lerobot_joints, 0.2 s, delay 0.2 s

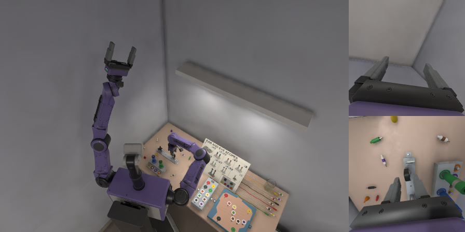R joints 103 20 60 84 -52 -79 8, 536 -71 109, 0 0 -100, -95 30 0, 35. L joints 165 4 75 25 65 1 -14, 341 89 1160, 36 -32 87, 69 -54 -48, 94. Torso joints 743. Base. Camera -369 -332 1577, 66 18 -73, 26 -97 -1
{"right_j1.pos": 102.7, "right_j2.pos": 19.7, "right_j3.pos": 60.3, "right_j4.pos": 84.1, "right_j5.pos": -51.9, "right_j6.pos": -78.8, "right_j7.pos": 7.9, "right_grip.pos": 37, "left_j1.pos": 165.0, "left_j2.pos": 4.3, "left_j3.pos": 74.6, "left_j4.pos": 24.6, "left_j5.pos": 64.9, "left_j6.pos": 1.3, "left_j7.pos": -14.1, "left_grip.pos": 100, "t1.pos": 743.0, "forward.pos": 0.0, "left.pos": 0.0, "turn_left.pos": 0.0}

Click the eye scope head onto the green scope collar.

{"right_j1.pos": 99.6, "right_j2.pos": 18.4, "right_j3.pos": 58.5, "right_j4.pos": 82.5, "right_j5.pos": -54.8, "right_j6.pos": -74.9, "right_j7.pos": 7.2, "right_grip.pos": 37, "left_j1.pos": 165.1, "left_j2.pos": 4.4, "left_j3.pos": 74.5, "left_j4.pos": 24.7, "left_j5.pos": 64.9, "left_j6.pos": 1.3, "left_j7.pos": -14.1, "left_grip.pos": 100, "t1.pos": 743.0, "forward.pos": 0.2, "left.pos": 0.0, "turn_left.pos": 0.0}
